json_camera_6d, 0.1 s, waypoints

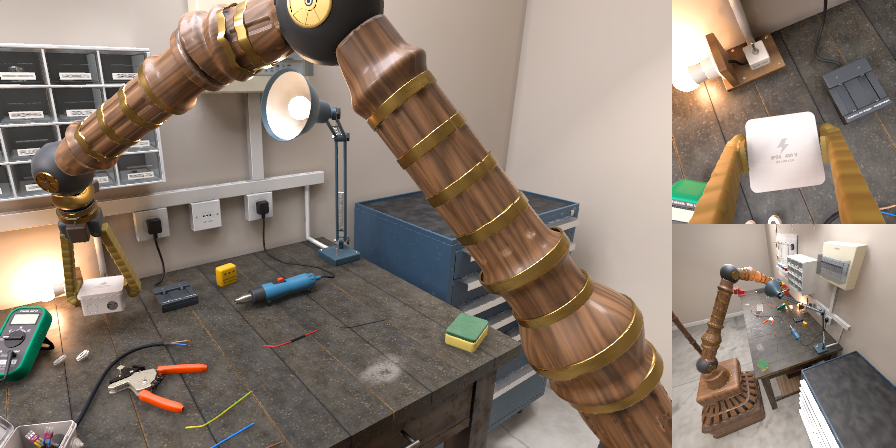R -512 147 964, -11 76 63, 95 -10 29, 93. Camera 1401, 0 -95 -32
{"arm": {"position": [-0.512, 0.147, 0.964], "rotation": [-0.282, -0.637, 0.717, 0.953, -0.097, 0.288], "gripper": 0.093}}

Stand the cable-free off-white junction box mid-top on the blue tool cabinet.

{"arm": {"position": [-0.513, 0.144, 0.963], "rotation": [-0.281, -0.638, 0.717, 0.953, -0.096, 0.288], "gripper": 0.088}}
